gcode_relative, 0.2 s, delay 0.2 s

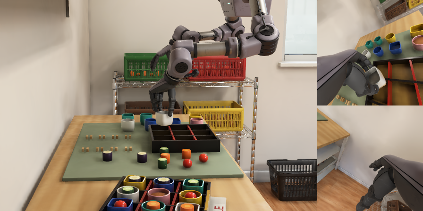R 340 -380 190, 0 0 -100, 100 0 0, 96, tips 15 -12 123, 26 105 124, 5 106 125, -16 106 122, -40 102 103. L 401 449 129, 0 0 -100, -57 82 0, 47, tips 14 -15 124, 23 -77 125, 5 -77 125, -12 -42 56, -28 -39 51. Base. Camera 535 2062 478, -7 -98 -20, -100 7 0

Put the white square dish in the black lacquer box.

T2 G91 G1 X-37.4 Y27.1 Z-0.4 A-0.4 B0.3 C-8.0 S32.4
